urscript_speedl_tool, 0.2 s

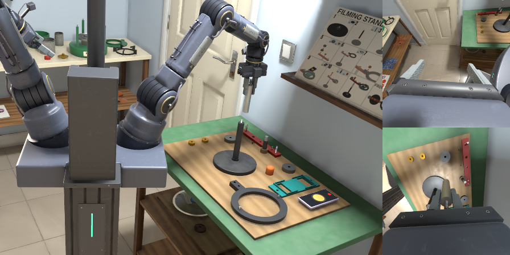R 304 650 1713, 0 100 0, 91 0 41, 24. L -503 524 1653, 54 64 54, 57 20 -80, 110. Base. Camera 1717, 4 44 90, 99 -10 0

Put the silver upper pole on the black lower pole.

speedl(in_tool([-0.108, -0.143, -0.141, -0.01, 0.02, -0.70]), a=5) # right
rq_move(252) # right
speedl(in_tool([0.000, 0.000, 0.000, 0.00, 0.00, 0.00]), a=5) # left
rq_move(0) # left
set_base([0.000, 0.000, 0.00])
